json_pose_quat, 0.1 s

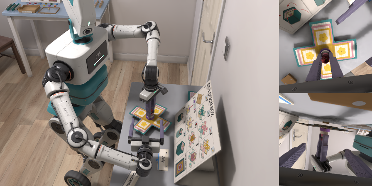R 478 -144 100, -31 95 0, -95 -31 0, 128. L 459 -50 75, 0 0 -100, -23 -97 0, 23. Base. Camera 792 -973 1046, -30 70 -65, 92 39 -1
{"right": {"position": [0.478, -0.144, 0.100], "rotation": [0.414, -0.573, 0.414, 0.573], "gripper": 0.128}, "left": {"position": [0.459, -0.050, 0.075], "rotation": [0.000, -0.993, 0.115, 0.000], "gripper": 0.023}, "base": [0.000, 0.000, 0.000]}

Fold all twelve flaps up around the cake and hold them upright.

{"left": {"position": [0.453, -0.041, 0.098], "rotation": [0.000, -0.989, 0.149, 0.000], "gripper": 0.013}}
